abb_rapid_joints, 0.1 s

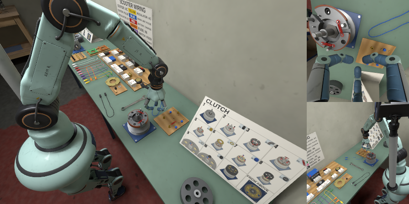R joints 17 24 109 0 43 -1, 421 -138 147, -5 -2 -100, 96 -27 -5, 24, tips 0 -20 132, 18 10 132, -17 10 132. Torso joints 289. Base. Camera 109 -535 736, 41 55 -73, 79 -61 -2
MoveAbsJ [16.7,24.0,109.4,0.1,42.6,-0.8], vmax, fine, tool0;
g_MoveTo 23.9;
Set_thumb [0.0,-19.9,132.2];
Set_index [17.6,9.9,132.1];
Set_middle [-17.2,9.7,132.4];
Set_torso [289.4];
Set_base [0.0,0.0,0.0];

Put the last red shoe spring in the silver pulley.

MoveAbsJ [17.7,28.3,105.9,0.8,41.2,-22.7], vmax, fine, tool0;
g_MoveTo 24.0;
Set_thumb [0.0,-19.8,132.4];
Set_index [17.6,10.0,132.0];
Set_middle [-17.3,9.7,132.3];
Set_base [-0.1,0.0,0.0];
